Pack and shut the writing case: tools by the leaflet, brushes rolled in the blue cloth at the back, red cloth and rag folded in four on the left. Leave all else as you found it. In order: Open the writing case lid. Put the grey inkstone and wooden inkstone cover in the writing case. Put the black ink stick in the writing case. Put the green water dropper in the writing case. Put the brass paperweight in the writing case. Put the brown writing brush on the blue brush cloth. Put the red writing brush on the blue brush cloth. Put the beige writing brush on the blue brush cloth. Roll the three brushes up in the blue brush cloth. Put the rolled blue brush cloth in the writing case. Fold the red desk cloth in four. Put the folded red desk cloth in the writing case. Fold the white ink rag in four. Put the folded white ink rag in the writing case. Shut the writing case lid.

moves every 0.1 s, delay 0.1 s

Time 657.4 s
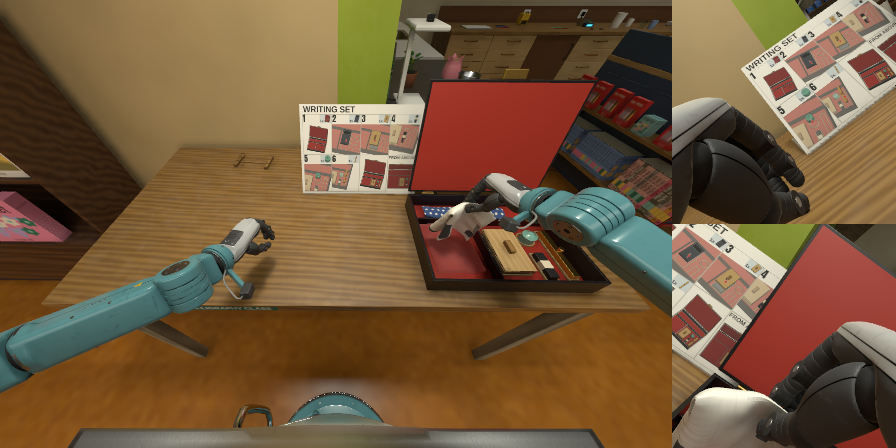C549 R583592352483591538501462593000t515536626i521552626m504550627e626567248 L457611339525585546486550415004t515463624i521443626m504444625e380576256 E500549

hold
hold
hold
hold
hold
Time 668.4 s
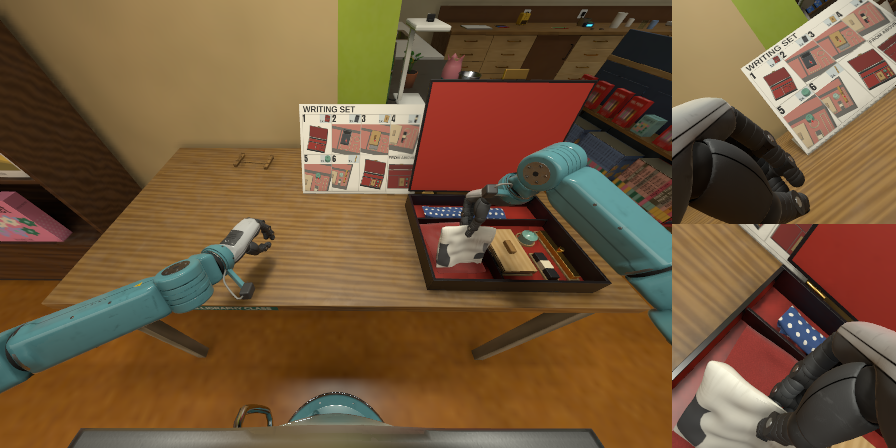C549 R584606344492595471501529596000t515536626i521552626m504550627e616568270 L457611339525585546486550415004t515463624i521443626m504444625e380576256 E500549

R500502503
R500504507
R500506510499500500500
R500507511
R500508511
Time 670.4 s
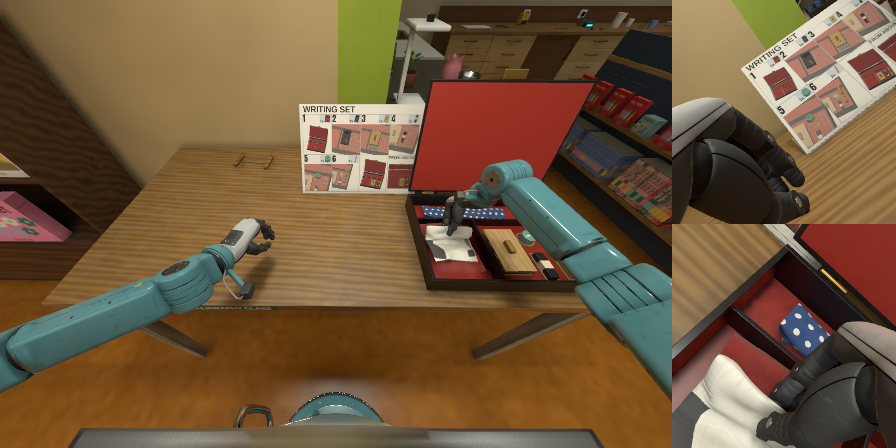C549 R584625359492594468501533595000t515536626i521552626m504550627e603573281 L457611339525585546486550415004t515463624i521443626m504444625e380576256 E500549

hold
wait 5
R500498500502500500500t500512497
R500497500505500500500t500507498i500499499m500500498
R500496500506500500500t500499499i500507500m500508499
R500497500505500500500t500494499i500511500m500512499
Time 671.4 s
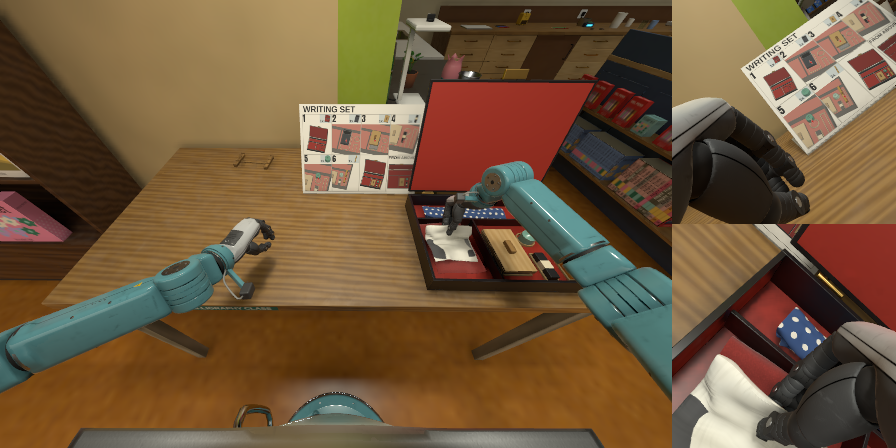C549 R584624360493596472501528596001t515537626i521553626m504552627e604573280 L457611339525585546486550415004t515463624i521443626m504444625e380576256 E500549

R500498500503500500500t500492499i500510499m500511499
Rt500494499i500506499
Ri500502500
hold
hold
Rm500499500
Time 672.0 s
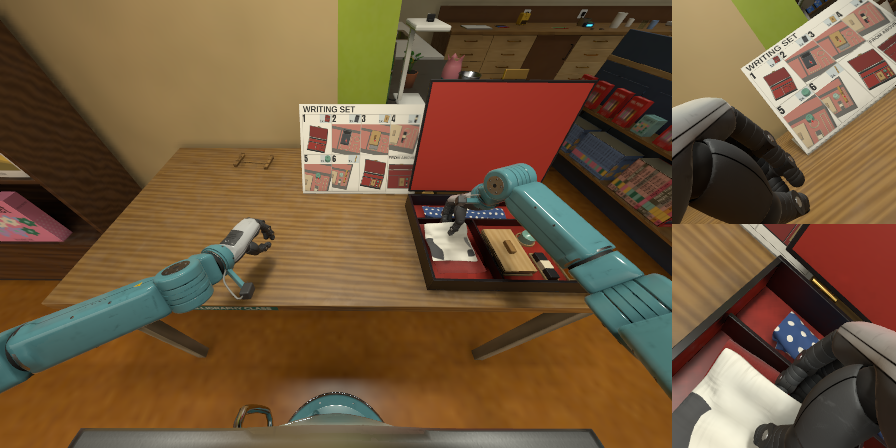C549 R584624360493597476501525597019t515530624i521564626m504564625e605574278 L457611339525585546486550415004t515463624i521443626m504444625e380576256 E500549

R500499501501500500500
R500498501504500500500e506498495
R500497502508500500500
R500496503511500500500
R500496504514500500500
R500496505516500500500
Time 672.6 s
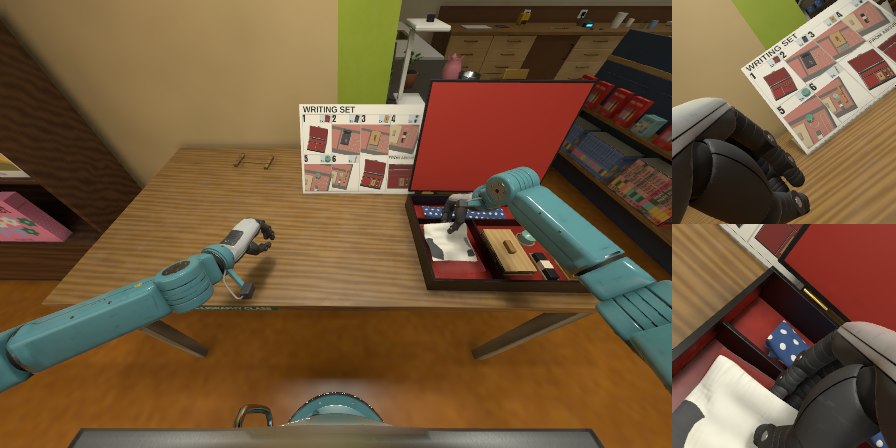C549 R584623361493599486501515599018t515530624i521564626m504563625e608574275 L457611339525585546486550415004t515463624i521443626m504444625e380576256 E500549

R501498506517500500500
R500499507517500500500
R500500509517500500500
R500501510517500500500
R500501511516500500500
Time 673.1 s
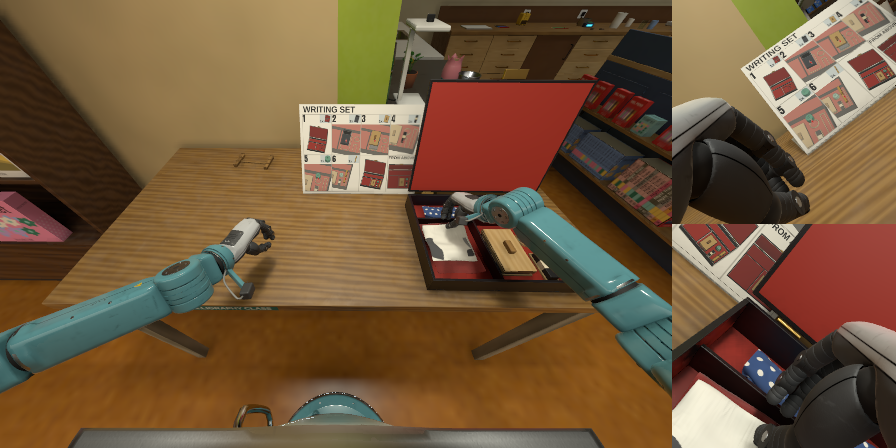C549 R584621366493599516501484599018t515530624i521564626m504563625e612578266 L457611339525585546486550415004t515463624i521443626m504444625e380576256 E500549

R499498508515500500500
R500494505513500500500
R500489502508500500500
R500485500504500500500
R500484498502500500500
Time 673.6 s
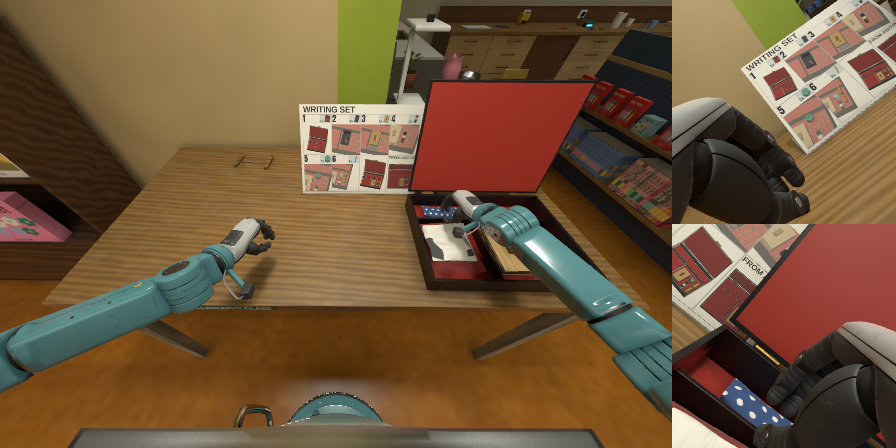C549 R584619371493592539501461592018t515530624i521564626m504563625e611583261 L457611339525585546486550415004t515463624i521443626m504444625e380576256 E500549

R500484496
R500484495
R500484494
R500485494
R500488494
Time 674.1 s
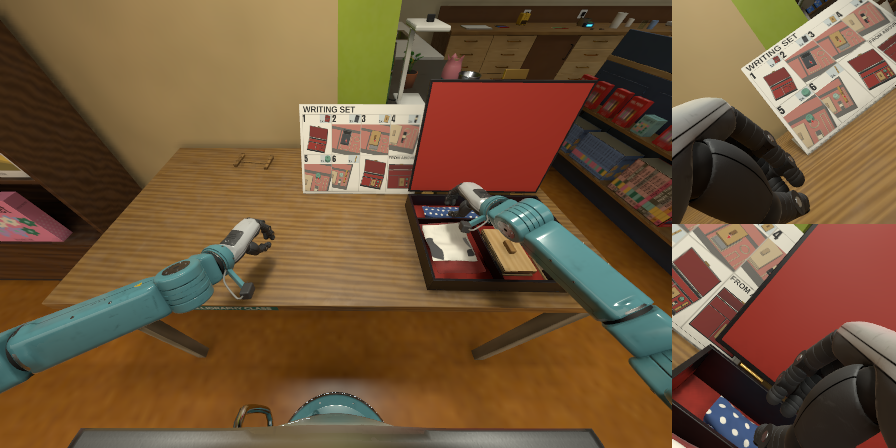C549 R584610369493591541501459591018t515530624i521564626m504563625e614581259 L457611339525585546486550415004t515463624i521443626m504444625e380576256 E500549

R500491495
R500493496
R500496497
hold
hold
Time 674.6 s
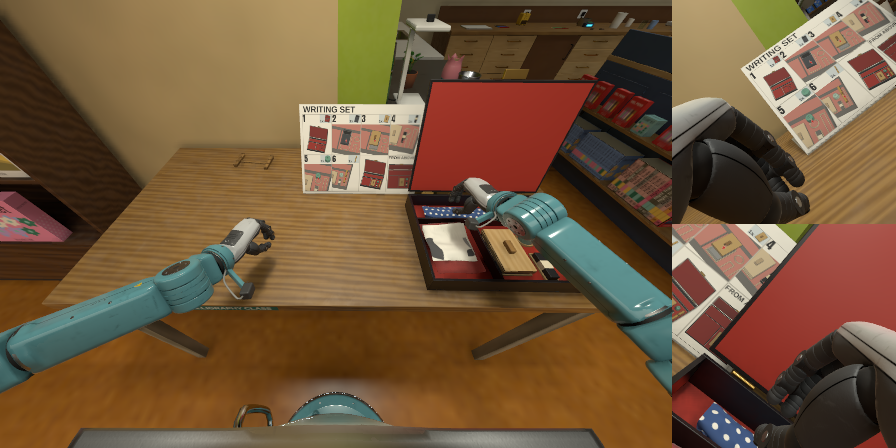C549 R584605366493591540501460591018t515530624i521564626m504563625e616579258 L457611339525585546486550415004t515463624i521443626m504444625e380576256 E500549

hold
R504491499502501499500t500494501i500506500m500507500
R507481497503502499500t500488501i500512500m500512500
R510473496504502499500t500485500i500515500m500515500
R512468497505502498500
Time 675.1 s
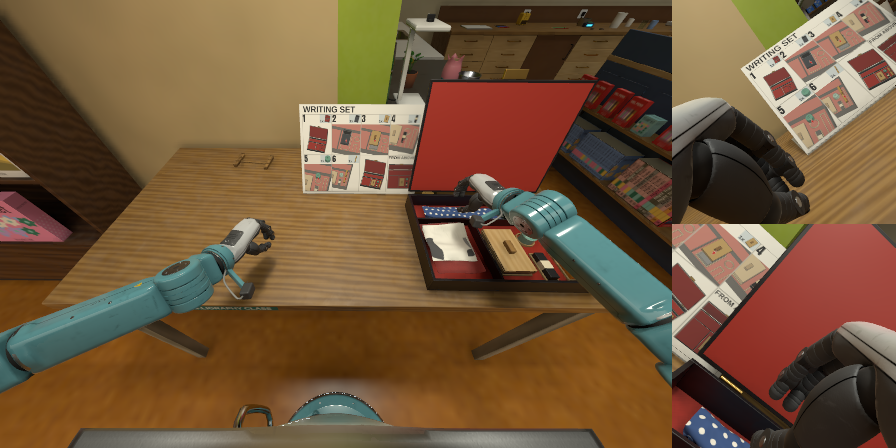C549 R586600365495590543502457590034t515523625i521572626m504571625e617578257 L457611339525585546486550415004t515463624i521443626m504444625e380576256 E500549

R513463498506503498500
R514461499506503498500e511484498
R514460502506503498500
R513460506505503499500
R511460511505503499500
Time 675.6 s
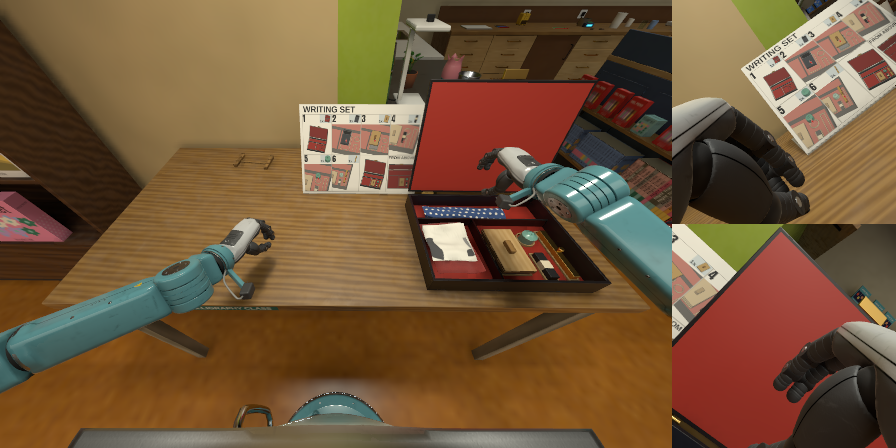C549 R593580365501585552505448585050t515514624i521579626m504579625e622571255 L457611339525585546486550415004t515463624i521443626m504444625e380576256 E500549

R512461514505504498500
R511462516505504498500
R511464518505503499500
R512465520505503499500
R513466522505504498500
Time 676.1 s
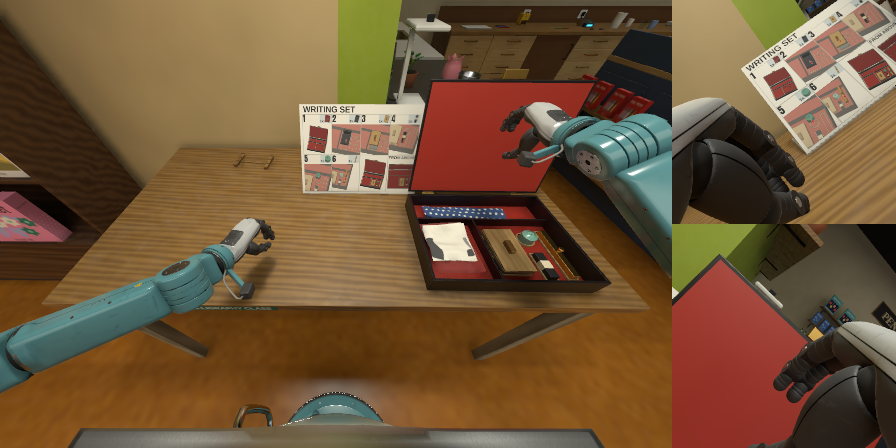C549 R600560374506580560509440580050t515514624i521579626m504579625e621566263 L457611339525585546486550415004t515463624i521443626m504444625e380576256 E500549

R513468525505505499500
R514471527505505499500
R513475527504504499500
R511479526504503499500
R508484522503503499500
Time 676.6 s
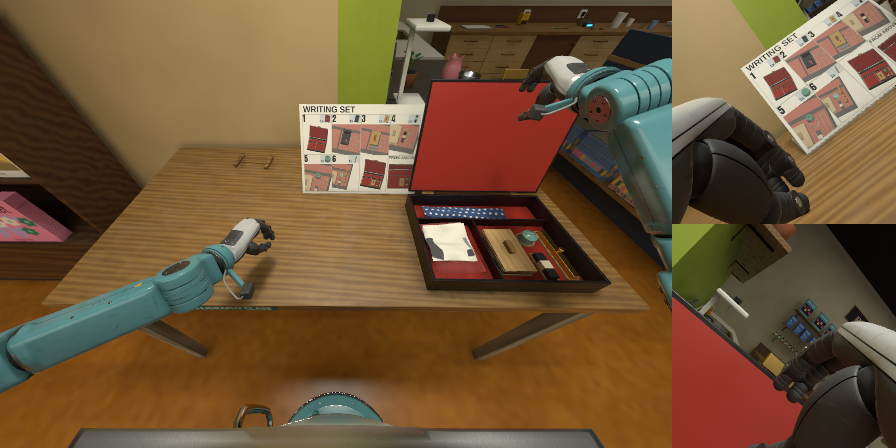C549 R607544388512575565514434574050t515514624i521579626m504579625e615561276 L457611339525585546486550415004t515463624i521443626m504444625e380576256 E500549

R506489516503502500500
R504494509502501500500
hold
hold
hold
R502498506t500498500i500502500m500503500
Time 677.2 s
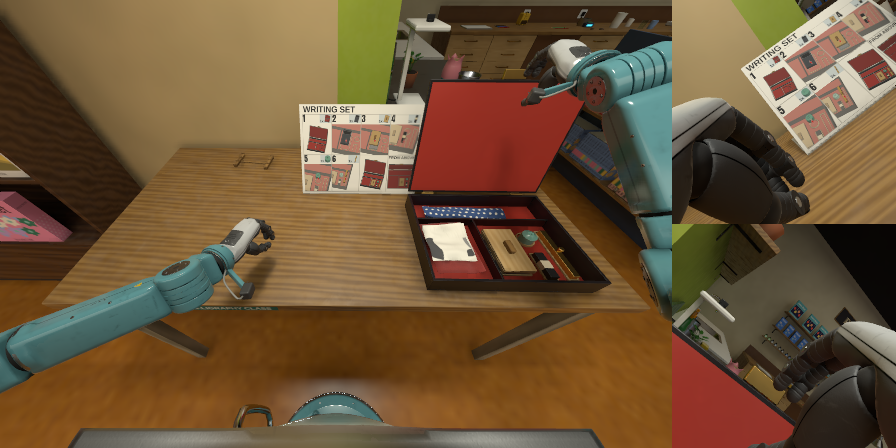C549 R609540394514573567515432572050t515514624i521579626m504579625e611558282 L457611339525585546486550415004t515463624i521443626m504444625e380576256 E500549

R505496512501501500500t500495500i500505500m500505500
R506495519
R507495524502502499500
R508496527502502499500
R507497528502502499500
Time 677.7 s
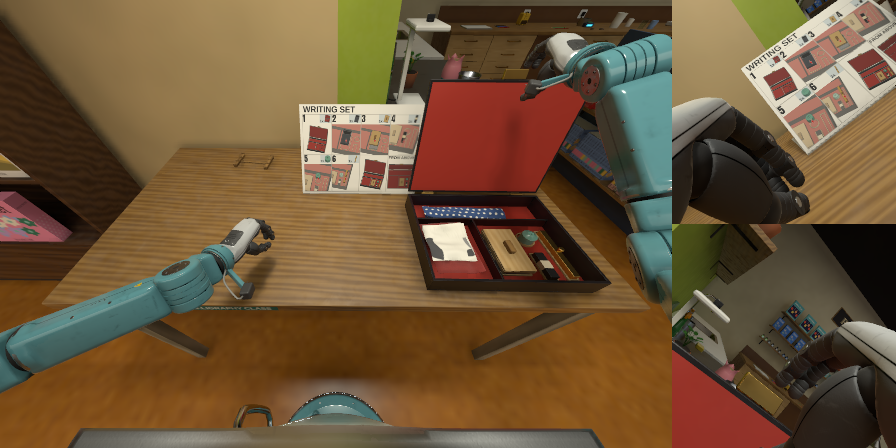C549 R612538401515572568516431570059t515510624i521584626m504584625e607555288 L457611339525585546486550415004t515463624i521443626m504444625e380576256 E500549

R505498528503503500500
R503500528
R501507526
R501512523501501499500
R500513518
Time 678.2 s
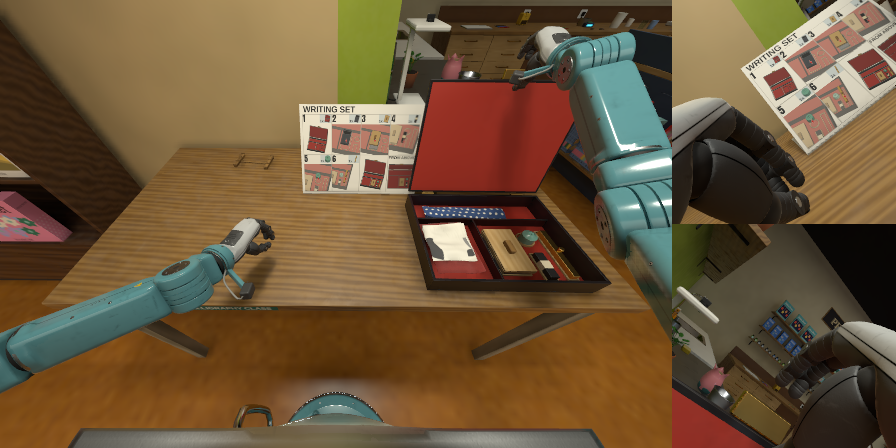C549 R615538416517570569518429568060t515509624i521584626m504584625e595545298 L457611339525585546486550415004t515463624i521443626m504444625e380576256 E500549

R500510511
R500505505
hold
hold
R500501500
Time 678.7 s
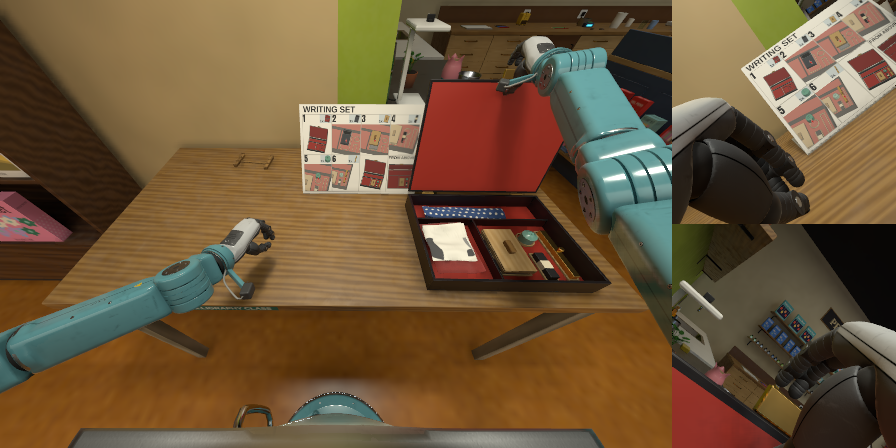C549 R615542421519569570518428567060t515509624i521584626m504584625e588539302 L457611339525585546486550415004t515463624i521443626m504444625e380576256 E500549

R500502500
R501505499
R501510498
R500512497t500500501
R500512497
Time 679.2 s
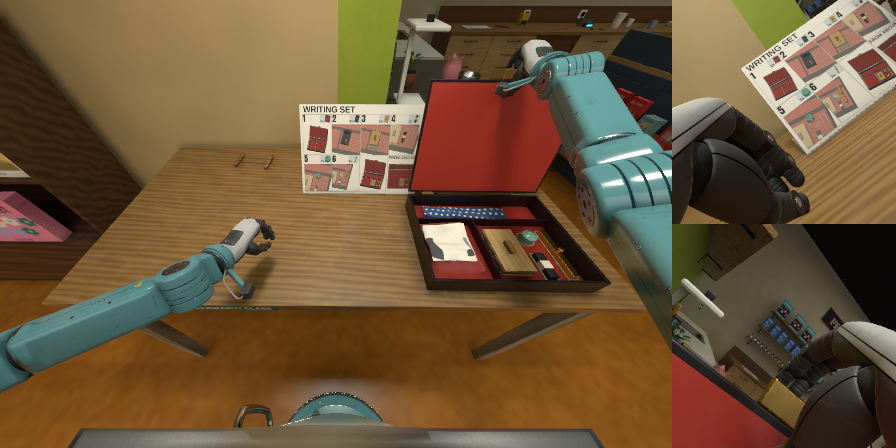C549 R615544421519569570518428567060t515509624i521584626m504584625e589541301 L457611339525585546486550415004t515463624i521443626m504444625e380576256 E500549

R500512497
R500512497
Rt500501500
R500503500t500499500
Rt500504500i500495500m500498500
